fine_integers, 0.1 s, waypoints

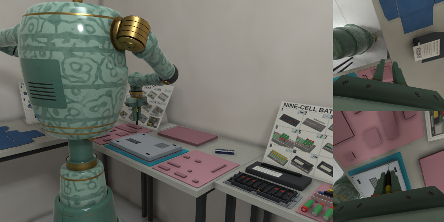R 440 -1 119, 1 0 -100, 89 -46 1, 14. L 264 387 199, 1 0 -100, 76 64 1, 22. Base. Camera -842 -786 506, 88 42 -22, 43 -90 1
43996,-146,11933,26783,16370,188,1375,26422,38664,19924,13211,28436,63,2221,0,0,0

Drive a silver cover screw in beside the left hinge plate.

43983,-189,11915,28901,12228,38,44,26394,38597,19943,13221,28463,43,2221,-9,-33,-6
